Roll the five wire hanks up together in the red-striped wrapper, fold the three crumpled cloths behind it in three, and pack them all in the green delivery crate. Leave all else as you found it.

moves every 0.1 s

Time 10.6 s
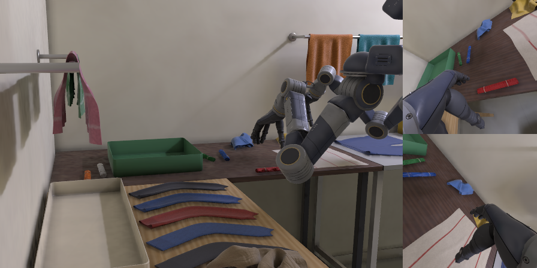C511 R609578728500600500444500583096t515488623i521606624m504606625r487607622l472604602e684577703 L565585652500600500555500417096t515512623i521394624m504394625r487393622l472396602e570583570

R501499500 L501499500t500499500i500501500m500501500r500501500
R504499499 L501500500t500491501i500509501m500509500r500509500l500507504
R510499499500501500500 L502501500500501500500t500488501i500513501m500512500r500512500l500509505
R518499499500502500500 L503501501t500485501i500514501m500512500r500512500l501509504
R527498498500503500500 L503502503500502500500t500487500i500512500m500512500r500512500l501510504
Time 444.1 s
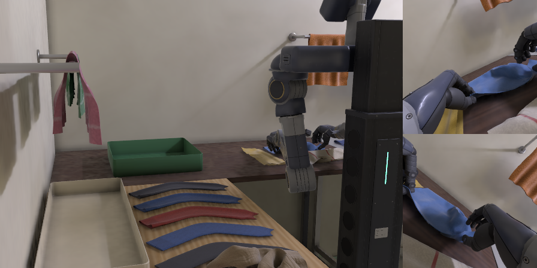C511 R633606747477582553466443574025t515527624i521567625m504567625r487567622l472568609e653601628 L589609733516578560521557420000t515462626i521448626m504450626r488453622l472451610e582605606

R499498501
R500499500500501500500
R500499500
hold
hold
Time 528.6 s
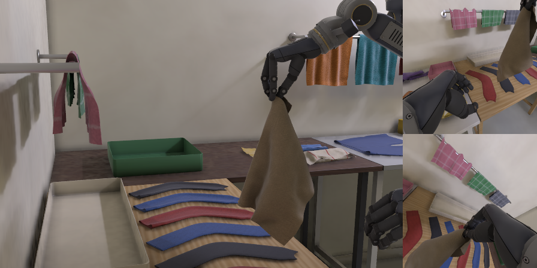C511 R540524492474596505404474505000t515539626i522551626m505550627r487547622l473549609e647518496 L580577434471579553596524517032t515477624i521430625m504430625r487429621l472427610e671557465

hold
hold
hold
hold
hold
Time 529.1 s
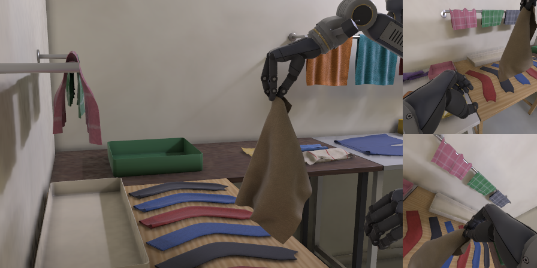C511 R540524492474596505404474505000t515539626i522551626m505550627r487547622l473549609e647518496 L580577434471579553596524517032t515477624i521430625m504430625r487429621l472427610e671557465

hold
hold
hold
hold
hold
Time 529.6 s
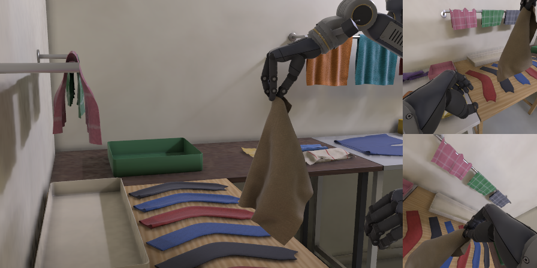C511 R540524492474596505404474505000t515539626i522551626m505550627r487547622l473549609e647518496 L580577434471579553596524517032t515477624i521430625m504430625r487429621l472427610e671557465

hold
hold
hold
hold
hold
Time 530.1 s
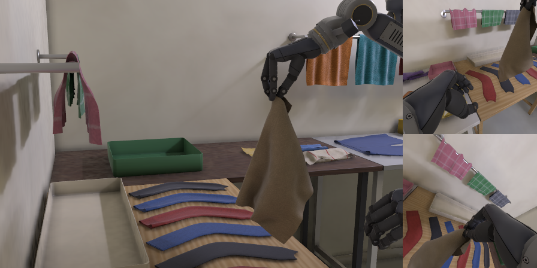C511 R540524492474596505404474505000t515539626i522551626m505550627r487547622l473549609e647518496 L580577434471579553596524517032t515477624i521430625m504430625r487429621l472427610e671557465

hold
hold
hold
hold
hold
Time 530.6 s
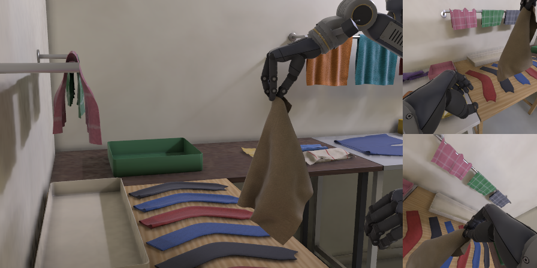C511 R540524492474596505404474505000t515539626i522551626m505550627r487547622l473549609e647518496 L580577434471579553596524517032t515477624i521430625m504430625r487429621l472427610e671557465

hold
hold
hold
hold
hold
hold
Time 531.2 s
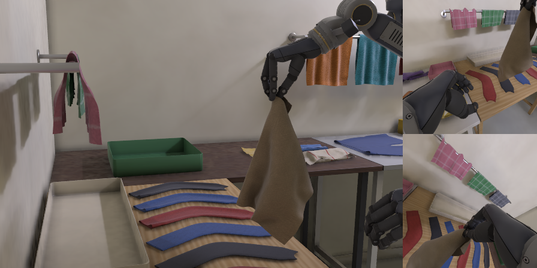C511 R540524492474596505404474505000t515539626i522551626m505550627r487547622l473549609e647518496 L580577434471579553596524517032t515477624i521430625m504430625r487429621l472427610e671557465

hold
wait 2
R501505519500502503500 L500499501
R500511536500504506500
R500513541500504507500 L500499502501500500500
R500512539500504506500e504525518 L500498503
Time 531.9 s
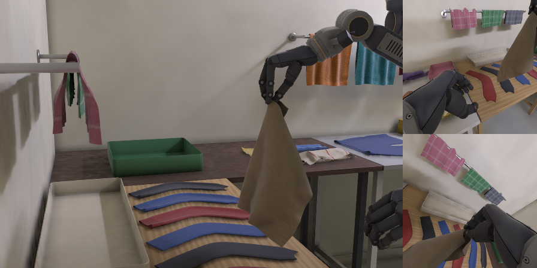C511 R539528503468594507406467509000t515539626i522551626m505550627r487547622l473549609e649525500 L580577434471579554596524517032t515477624i521430625m504430625r487429621l472427610e671557464

R500509538500503506500 L499498502501500500500
R501507536501502507500 L499499502
R502505533502502507500 L499499502501501499500
R502503531502501507500 L498498503502501499500
R502501528502500507500 L498497503502500500500
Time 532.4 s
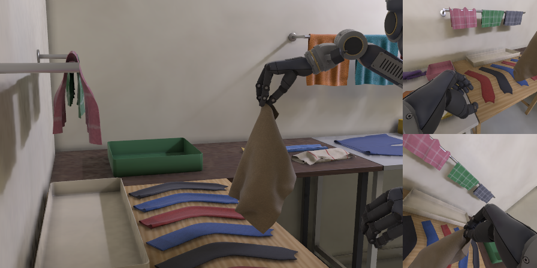C511 R539531520457590510411457512000t515539626i522551626m505550627r487547622l473549609e651537511 L579576434472578555596523516032t515477624i521430625m504430625r487429621l472427610e672557461

R502499527502499507500 L498498503502500500500
R502498524503498507500 L497497503502500500500
R502497522503497506500 L497497503502500500500
R502496519503496506500e500518528 L497498503503501500500
R502495516503496506500e500517530 L497498503503501500500
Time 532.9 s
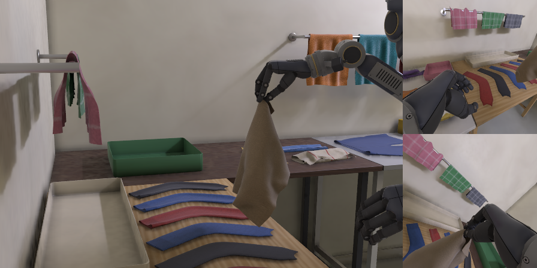C511 R539530534445583512417444505000t515539626i522551626m505550627r487547622l473549609e652547525 L577575436473575560596522517032t515477624i521430625m504430625r487429621l472427610e673557458

R502495513503495506500e500515529 L496497503503500499500
R502495511503494505500e499513528 L496496504503500499500e499500493
R501495509504494504500 L495496504504500500500
R501495506504493504500 L495497504504501500500
R501496503503492504500 L495497503504501499500
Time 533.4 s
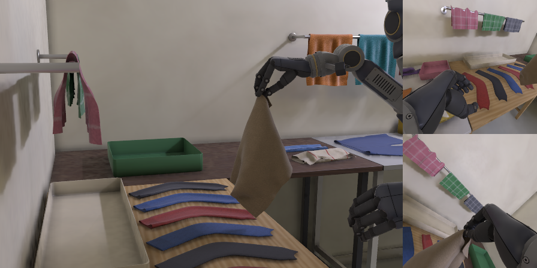C511 R539527539436576510423437492000t515539626i522551626m505550627r487547622l473549609e652554540 L574573437474572565597519517032t515477624i521430625m504430625r487429621l472427610e673557453

R500497502503492503500 L495496504504501499500
R500498501504491503500 L496496504504500500500
R500499499504491502500 L495497504503500500500
R499499497503490501500 L495497504503500500500
R499501497503490500500 L495496504504501499500
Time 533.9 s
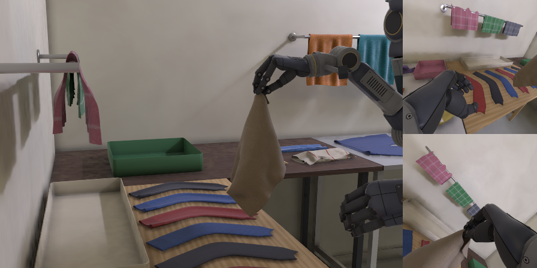C511 R538526538432573504429434475000t515539626i522551626m505550627r487547622l473549609e648557558 L571571439475567570597517518032t515477624i521430625m504430625r487429621l472427610e673556448

R498502496504490500500 L495496503504501499500
R498502494504489500500 L495497503504501500500
R498503493503489499500 L496497504504500500500
R497503494503489498500 L496496504504500499500
R497504493504489497500 L496496504503501499500
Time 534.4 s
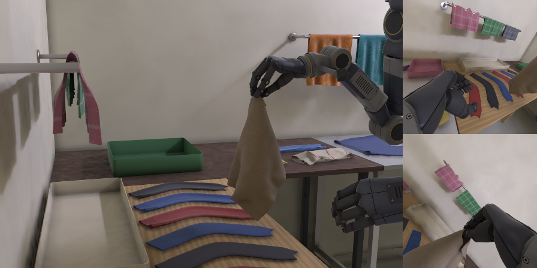C511 R536528535433574495435438457000t515539626i522551626m505550627r487547622l473549609e639555579 L568570441477562575597514518032t515477624i521430625m504430625r487429621l472427610e672556443

R496504493504489497500 L496497504503501500500
R496504492503489497500 L496498503503500500500
R496504492502488496500 L496498502503500500500
R496502492502488496500 L497497503503500500500
R495501493503489495500 L498497503503500499500
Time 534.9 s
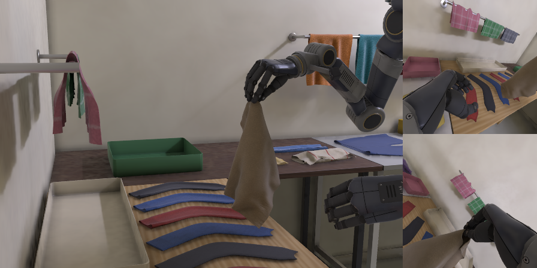C511 R534530530440579486442445440000t515539626i522551626m505550627r487547622l473549609e627548596 L565568443478558579598513518032t515477624i521430625m504430625r487429621l472427610e670555440

R495500493502489495500 L498498502503501499500
R495499491501488495500 L497498502502501500500
R495496491501488494500 L498498501502500500500
R495493490501488494500 L499498501
R495490490500488494500 L499498502501500500500
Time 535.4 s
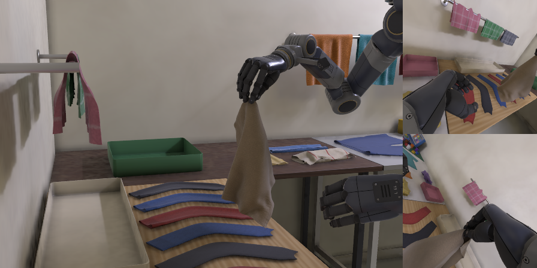C511 R531529525453585477451454426000t514539626i522551626m505550627r487547622l473549609e612535606 L564567444480554581598511517032t515477624i521430625m504430625r487429621l472427610e669554438

R496487489499488494500 L499498502501500500500
R496483487498488494500 L499499501501500500500
R497480486497487494500 L500499500501500500500
R498475485496487494500
R500473485496487494500 L501499500501500500500
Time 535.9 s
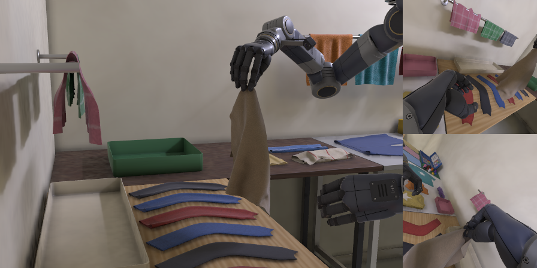C511 R529520517470589465464456418000t514539626i522550626m505550627r487547622l473549609e597523607 L563567444480553582598510517032t515477624i521430625m504430625r487429621l472427610e669554438

R501482490497492497500
R502493496498497499500
hold
hold
hold
